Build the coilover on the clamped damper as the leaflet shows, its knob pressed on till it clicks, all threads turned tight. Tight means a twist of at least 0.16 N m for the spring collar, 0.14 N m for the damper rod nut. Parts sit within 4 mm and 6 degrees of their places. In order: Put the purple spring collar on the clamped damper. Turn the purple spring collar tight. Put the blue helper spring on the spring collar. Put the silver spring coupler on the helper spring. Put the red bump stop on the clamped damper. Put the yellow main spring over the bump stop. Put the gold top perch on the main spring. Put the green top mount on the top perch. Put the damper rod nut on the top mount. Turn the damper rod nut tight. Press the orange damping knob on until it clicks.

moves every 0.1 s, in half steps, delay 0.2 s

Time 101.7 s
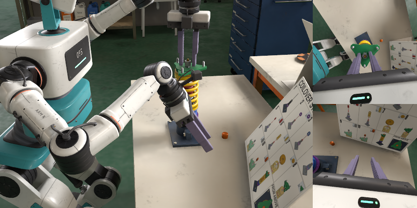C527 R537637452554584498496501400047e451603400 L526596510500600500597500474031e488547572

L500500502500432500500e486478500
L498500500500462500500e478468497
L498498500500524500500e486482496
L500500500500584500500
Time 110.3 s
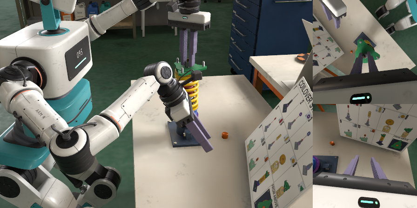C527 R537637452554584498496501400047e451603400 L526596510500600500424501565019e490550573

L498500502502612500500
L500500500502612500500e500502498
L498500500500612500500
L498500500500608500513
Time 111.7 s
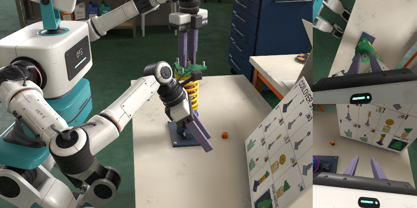C527 R537637452554584498496501400047e451603400 L526596510500600500577500563032e492554573

L500500500500390500500e492484499
L500500500500388500500
L500500500500388502500
L500500500500388502500
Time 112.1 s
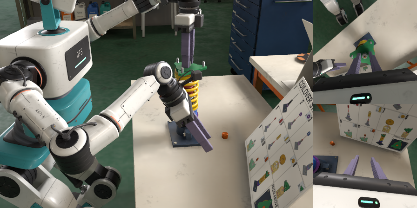C527 R537637452554584498496500400047e451603400 L526596510500600500530500595032e491552573

L500500500500388500500
L500500500500388500500e490482503
L500498500500388500500
L500498500500388500500
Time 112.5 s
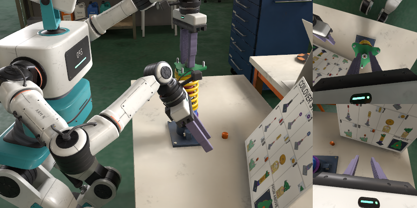C527 R537637452554584498496501400047e451603400 L526596510500600500447499585032e489549572

L500500498500388498500
L500500500500388500500
L500500500500388500500
L500500500500388500500e486480498
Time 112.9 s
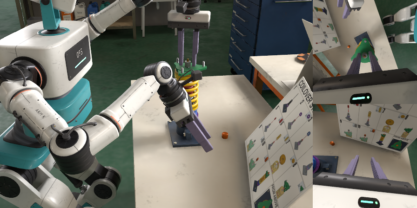C527 R537637452554584498496500400047e451603400 L526596510500600500401500514032e487546572

L500500500500388500500
L500498500500388498500
L500500500500388498500
L500500500500388500500
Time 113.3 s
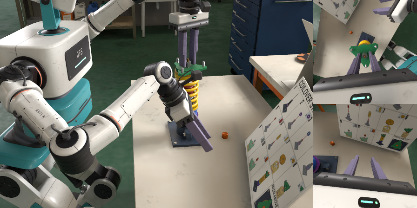C527 R537636452554584498496501400047e451603400 L526596510500600500425500433032e485542572

L500500500500388500500e483482492
L500498500500388500500
L500498500500388500500
L502500500500388500500
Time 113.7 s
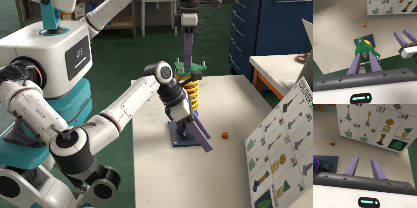C527 R537637452554584498496500400047e451603400 L526596510500600500503500400032e482539570

L500500500500388500500e479480488
L498500500500388500500e485486490
L500498500500388500500
L500500500500392500484
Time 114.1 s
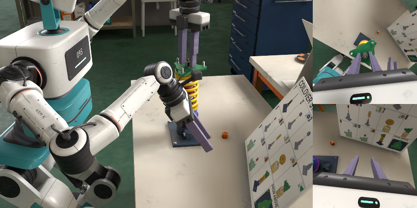C527 R537637452554584498496500400047e451603400 L526596510500600500578500438032e478535568

L500500500500418500500
L500500500500458500500
L500500500500524500500
L498500500500584500500
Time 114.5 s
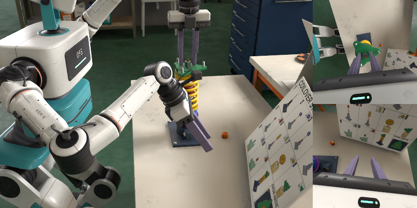C527 R536636452554584498496501400047e451603400 L526596510500600500600500510032e475532566

L498500500500608500500
L498500500500614500493
L498500500500614500504
L498500500500612500500
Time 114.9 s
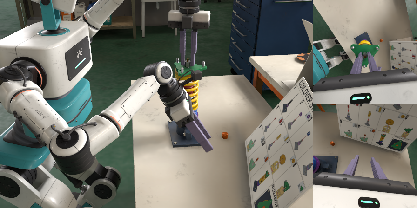C527 R537637452554584498496501400047e451603400 L526596510500600500593500464021e478535568

L498500500500612500500
L498500500500612502500
L498500500500612502500
L498500500500612500500e511512505
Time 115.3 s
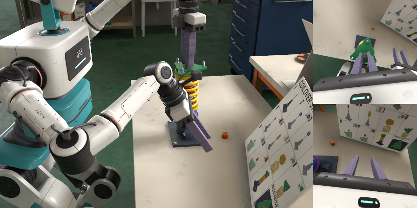C527 R537637452554584498496501400047e451603400 L526596510501600500532500405019e482539571

L498500500500612500500
L498500500500614500500
L498500500500614500500
L498500500500612500500
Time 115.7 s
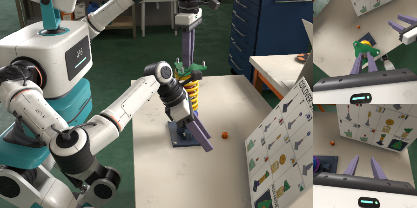C527 R537637452554584498496501400047e451603400 L526596510500600500449500414019e485542572

L498500500500612500500
L498500500500612500500e508512499
L498500500500612502500
L498500500500612500500
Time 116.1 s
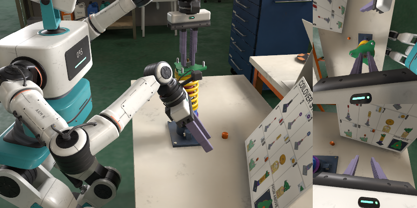C527 R537637452554584498496500400047e451603400 L526596510500600500401500485019e488547573

L498500500500612500500
L498500500500612500500
L498500500500612500500e504508498
L498500500502614500500
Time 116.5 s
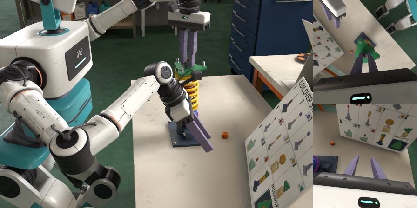C527 R537637452554584498496500400047e451603400 L526596510500600500424500565019e490550573

L498500500502614500500e500500498
L498500500500612502500e498496500
L498500500500612500500
L498500500500608500513
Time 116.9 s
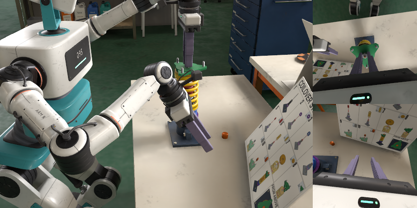C527 R537636452554584498496501400047e451603400 L526596510500600500502500600019e490551573

L498500500500582500500
L498500500500550500500
L500500502500524500500
hold
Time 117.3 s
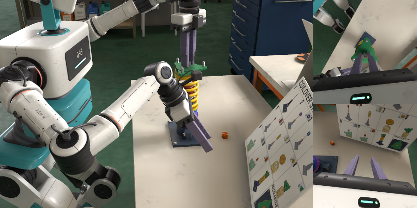C527 R537637452554584498496501400047e451603400 L526596510500600500571500571031e491553573

hold
hold
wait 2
L500500500502452500500
L500500500500404500500e494484497
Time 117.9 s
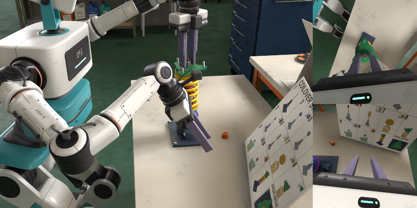C527 R537637452554584498496501400047e451603400 L526596510500600500578500563032e491553573

L500500498500390500500
L500500500500388500500
L500500500500386500500
L500500500498388500500
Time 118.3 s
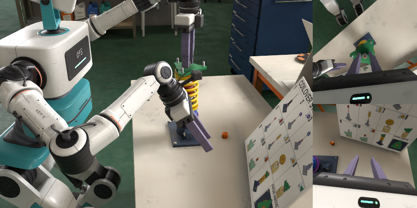C527 R537636452554584498496500400047e451603400 L526596510500600500531500595032e490551572

L500500500498388500500e490482501
L500498500500388500500
L500498498500388500500
L500500500500388500500
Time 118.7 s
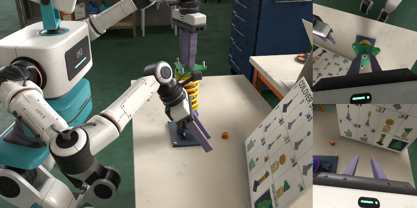C527 R537637452554584498496500400047e451603400 L526596510500600500447500585032e489548573

L500500500500388500500
L500500500498388500500e488480501
L500500500498388500500
L500498500500388500500
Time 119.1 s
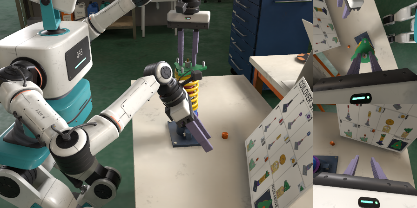C527 R537637452554584498496500400047e451603400 L526596510500600500401500514032e487545572

L500500500500388500500
L500500500500386500500
L500500500500386500500e485480492
L502500500500388500500
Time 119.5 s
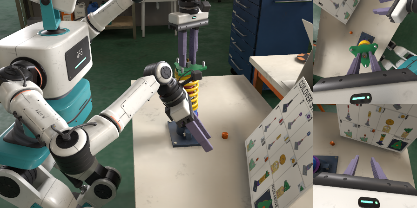C527 R537637452554584498496501400047e451603400 L526596510500600500425500433032e484541571

L500500500500388500500
L500500500500388500500
L500498500500388500500e481480488
L500498500500388500500
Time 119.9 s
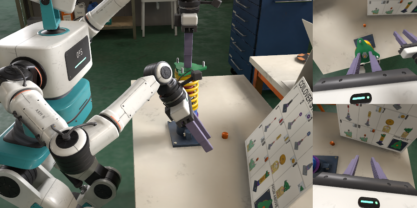C527 R537637452554584498496500400047e451603400 L526596510500600500503500400032e481537570

L500500500500388500500e491492493
L500500500500388500500e498498498
L500500500500388500500e500500498
L500500500500394500484
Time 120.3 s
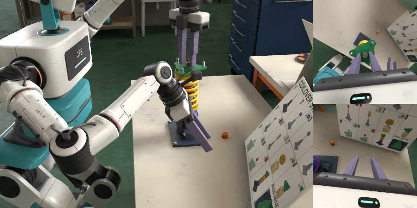C527 R536637452554584498496501400047e451603400 L526596510500600500579500438032e478534568

L500500500500420500500
L500498500500456500500
L500500500500522502500
L500500500500584500500
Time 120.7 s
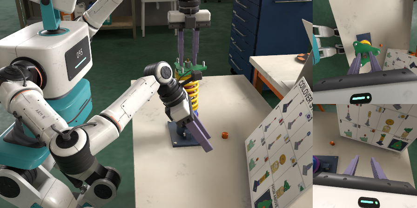C527 R537637452554584498496501400047e451603400 L526595510501600500600499510032e476533567

L498502500500610500500
L498502502502612500500
L500502502500612502500
L500502502500612502496
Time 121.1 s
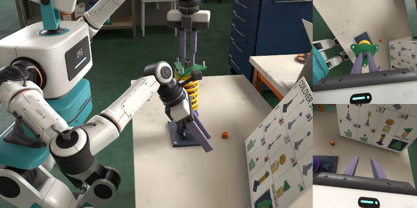C527 R537637452554584498496501400047e451603400 L526595510501600500593499463019e479535568

L500502502500612500500e511512507
L500502502500612500500
L500502500500612500500
L500502500500612500500
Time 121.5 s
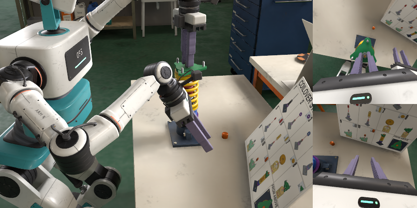C527 R537637452554584498496501400047e451603400 L526595510500600500532500405019e482539570

L500502500500612500500
L500502500500614500500
L500502500500614500500e510512503
L500502500500612500500
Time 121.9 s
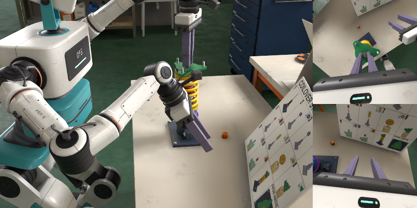C527 R537637452554584498496501400047e451603400 L526596510500600500449500414019e485543572

L500502500500612500500
L498502500500612500500
L498502500500612500500
L498502500500612502500
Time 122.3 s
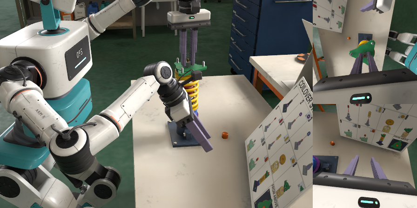C527 R537637452554584498496501400047e451603400 L526596510500600500401500484019e488546573

L498502500500612502500e506510499
L498502500500612500500
L498502500500614500500
L498502500502614500500
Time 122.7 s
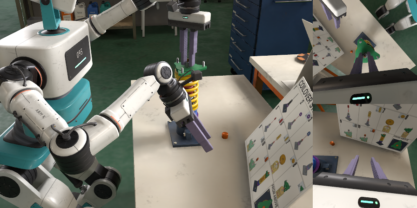C527 R537637452554584498496501400047e451603400 L526596510500600500424500565019e490549573

L498502500502612500500e498498498
L498502500500612500500
L498502502500612500500
L498502502502608500513
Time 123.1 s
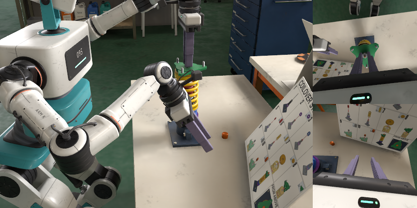C527 R537637452554584498496500400047e451603400 L526596510500600500501500600019e490551573

L498502502502582500500e502504496
L498502502500552502500
L498502502500524502500
L500500500500506500500
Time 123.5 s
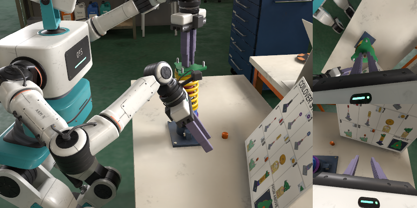C527 R537637452554584498496501400047e451603400 L526596510501600500570500571019e491553572

hold
hold
hold
hold
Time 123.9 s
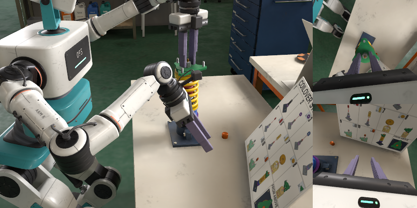C527 R537637452554584498496501400047e451603400 L526596510500600500578500563032e491553573

L500500500500452500500
L500500500500404500500
L500498500500388500500
L500498500500388500500e490482499
L500500500500388500500
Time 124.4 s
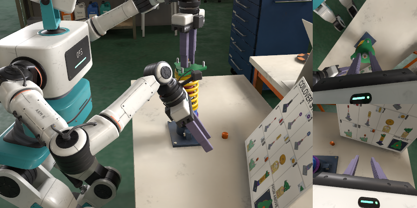C527 R537637452554584498496500400047e451603400 L526596510500600500550500587032e491552573

L500500500500388500500
L500500500500388500500
L500500500500386500500
L500500500498388500500e490482501
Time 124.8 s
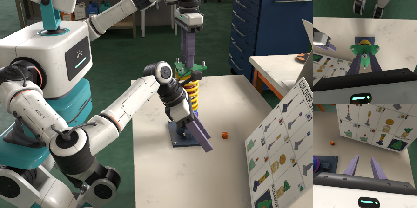C527 R537637452554584498496500400047e451603400 L526596510500600500466500594032e489549573

L500500500498388500500
L500498500500388500500
L500500500500388500500
L500500500500388500500
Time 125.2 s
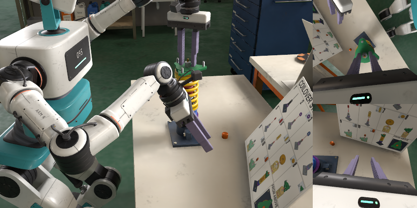C527 R537637452554584498496501400047e451603400 L526596510500600500406500535032e487546573

L500500500500388500500e486480496
L500500498498388500500
L500500500500388500500
L500500502500388500500
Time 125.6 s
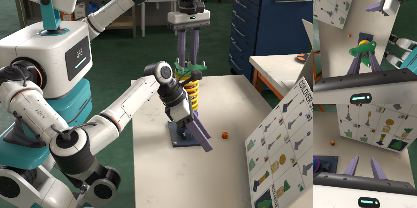C527 R537636452554584498496500400047e451603400 L526596510500600500413500451032e485542571

L500498500500388500500
L500498500500386500500e481480490
L500500500500386500500
L500500500500388500500
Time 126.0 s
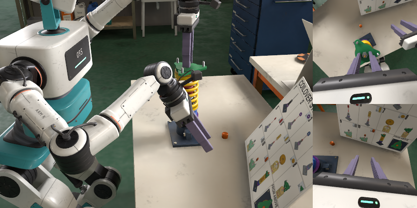C527 R537637452554584498496500400047e451603400 L526596510500600500481500402032e482539571

L500500500500388500500
L500500500500388500500
L500498500500388500500e491492493
L500500500500388500500e500500498
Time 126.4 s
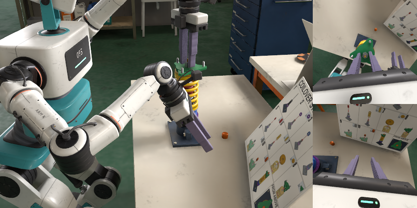C527 R537637452554584498496500400047e451603400 L526596510500600500564500423032e478535568

L500500500500394500484
L500500500500420500500
L500498500500456500500
L500500500500522500500
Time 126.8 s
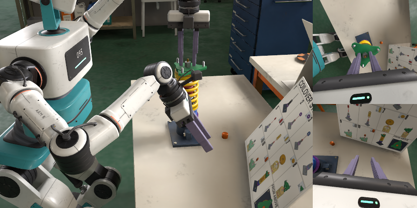C527 R537637452554584498496500400047e451603400 L526596510500600500600500497032e477534567

L498500500500584502500
L498500500502610502500
L498500500500614500492
L498500500500612500500
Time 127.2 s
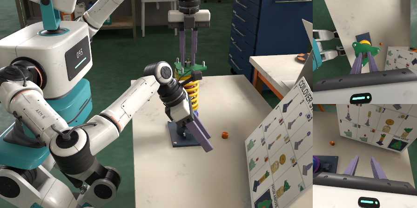C527 R537637452554584498496501400047e451603400 L526595510500600500599500485021e478534568

L498500500500612500500
L498500500500612502500
L498500500500612502500
L498500500500612502500e511514507
